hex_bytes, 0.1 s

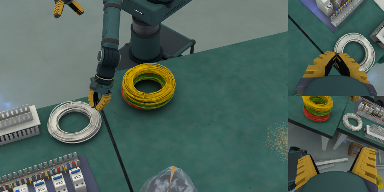R -335 1225 1657, 30 66 -69, -68 -35 -64, 87. L -189 1293 1182, -27 86 -42, -85 0 53, 0. Camera 1443, -1 72 69, 100 1 0

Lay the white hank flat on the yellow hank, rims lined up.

7FF80080080080080000A801801800800800800FF6
